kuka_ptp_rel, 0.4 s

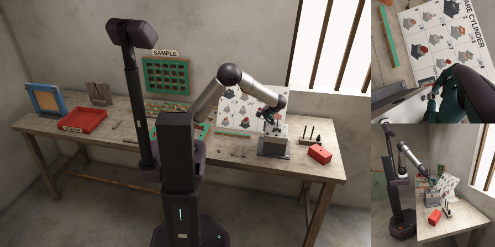R joints 81 37 16 91 41 48 -128, 352 -450 158, 13 -27 -95, 90 44 0, 6, tips 17 29 106, 18 57 108, 7 44 67, -10 42 60, -21 40 54. Torso joints 693. Base. Camera -972 -184 1055, 81 13 -57, 12 -99 -5

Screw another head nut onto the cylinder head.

PTP_REL {A1 0.32, A2 0.45, A3 0.16, A4 -0.03, A5 0.37, A6 -0.39, A7 -0.38}
GRIP(3.5)
